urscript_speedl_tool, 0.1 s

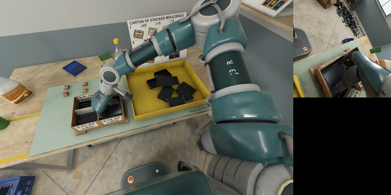R -182 484 258, 2 98 21, -73 16 -67, 56, tips 12 -9 124, 21 81 125, 6 44 74, -10 40 66, -21 39 60. Base. Camera 576, 0 83 56, 100 0 0

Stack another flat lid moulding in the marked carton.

speedl(in_tool([0.000, -0.001, 0.009, 0.12, 0.00, -0.01]), a=5)
rq_move(104)
set_thumb([0.000, 0.000, 0.000])
set_index([0.000, 0.000, 0.000])
set_middle([0.000, 0.000, 0.000])
set_ring([0.000, 0.000, 0.000])
set_little([0.000, 0.000, 0.000])
set_base([0.000, 0.000, 0.00])
